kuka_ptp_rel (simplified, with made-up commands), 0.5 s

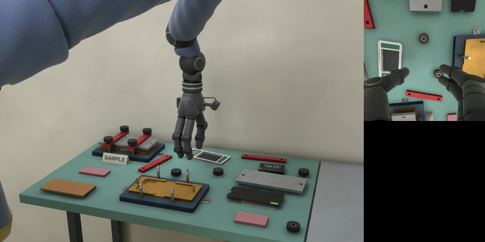R joints 111 5 -128 89 -56 23 -28, 795 61 877, -4 -1 -100, -93 -36 4, 71, tips 0 -48 177, 15 46 178, -15 46 178. Torso joints 667. Base. Camera -56 -875 1376, 62 72 -31, 75 -66 -2

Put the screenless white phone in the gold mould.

PTP_REL {A1 -6.19, A2 -5.49, A3 0.84, A4 -17.28, A5 -3.26, A6 2.26, A7 -5.04}
GRIP(71.6)
SET_torso({t1 1.2})
